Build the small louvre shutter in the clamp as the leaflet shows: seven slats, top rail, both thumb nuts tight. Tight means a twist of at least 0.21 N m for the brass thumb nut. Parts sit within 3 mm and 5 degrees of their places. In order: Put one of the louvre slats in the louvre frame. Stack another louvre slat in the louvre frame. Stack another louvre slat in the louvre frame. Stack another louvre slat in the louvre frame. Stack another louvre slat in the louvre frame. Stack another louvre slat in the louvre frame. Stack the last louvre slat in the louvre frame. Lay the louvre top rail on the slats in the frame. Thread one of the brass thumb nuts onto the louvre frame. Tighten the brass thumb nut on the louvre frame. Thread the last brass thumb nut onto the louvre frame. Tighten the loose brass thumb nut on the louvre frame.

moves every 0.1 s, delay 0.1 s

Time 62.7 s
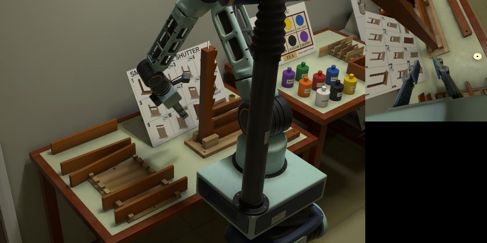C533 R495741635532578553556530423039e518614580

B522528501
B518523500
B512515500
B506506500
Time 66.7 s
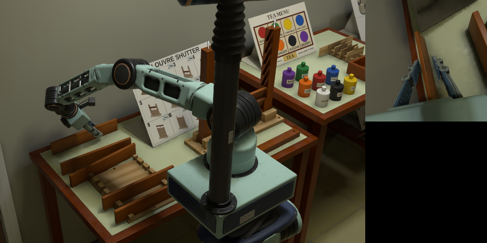C533 R417782663533578552558527423039e462685591

hold
hold
R500500500500500500462
hold
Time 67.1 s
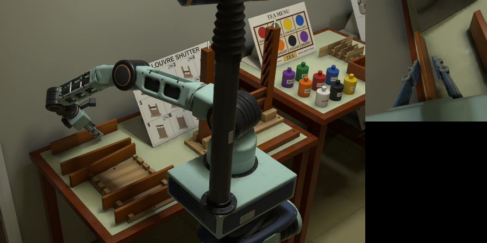C533 R417782664533578552558527423038e462686591

hold
hold
hold
hold
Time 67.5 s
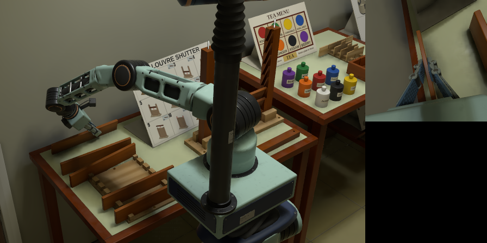C533 R417782664533578552558527423011e462686591

hold
hold
R500495500
R500488499
R503478496499501500500e506476505
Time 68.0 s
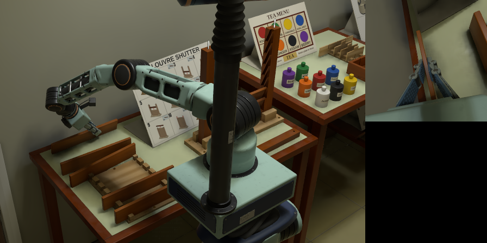C533 R417781664533578552558527423010e462685591

R507469491499502500500e509465507
R514464482498504500500
R521464472497506500500
R528463467497508500500
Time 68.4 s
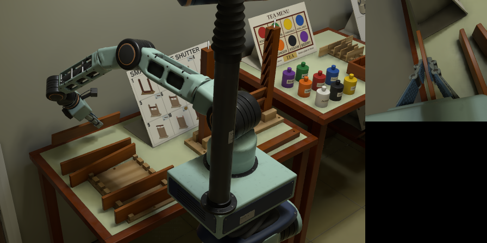C533 R421768658535579550555526421010e465670594

R535463463496509500500
R541465463496509500500
R545467466496508500500e530451497
R548470470497508499500e532456496
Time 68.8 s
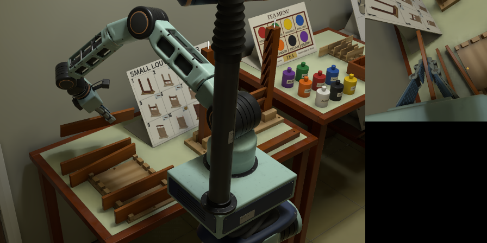C533 R437753643538582543546524414010e475645592

R551473474497508499500
R553476477497507500500
R556478481498507500500
R560480485498506500500
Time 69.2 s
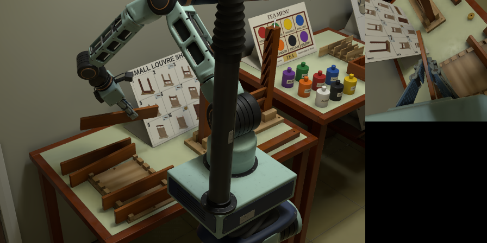C533 R459742632542583537537522410010e490626589

R561482489499505499500
R562485493499504499500
R561488497500504500500
R562490501
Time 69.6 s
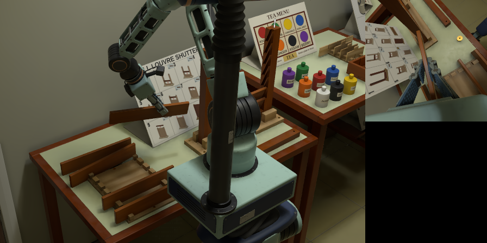C533 R485735628544583534532521408010e505612580

R563491505
R563492509501500499500
R561494513502499499500
R561496516502498499500e524491488
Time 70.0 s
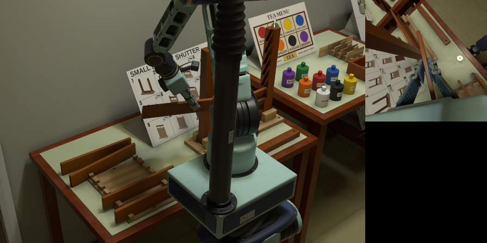C533 R513731630544583535531522408010e518603571

R559497520503497500500e523494492
R558497524503495500500
R557497528504494499500
R552498533504493499500
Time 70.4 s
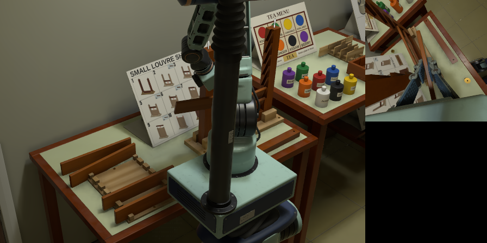C533 R539730639542581540536525410010e528600567

R549498538504491499500
R543497544505489500500
R538495548506488500500
R527495544505489500500
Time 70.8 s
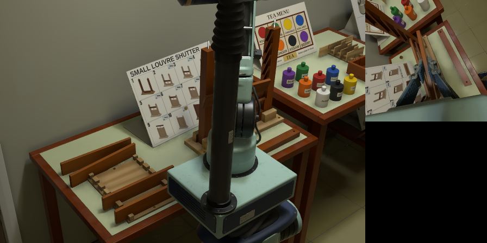C533 R560729656536578550549530418010e535602571

R519494540504491500500
R511495530504493500500
R504496519503495500500
R500497510
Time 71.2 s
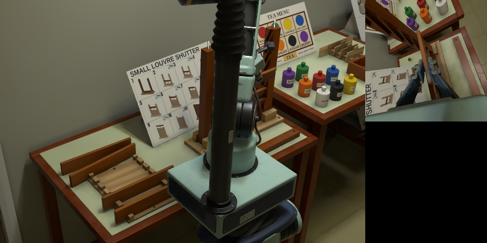C533 R568727671530576558558534426010e541605576

hold
hold
hold
R499500501
R497500503
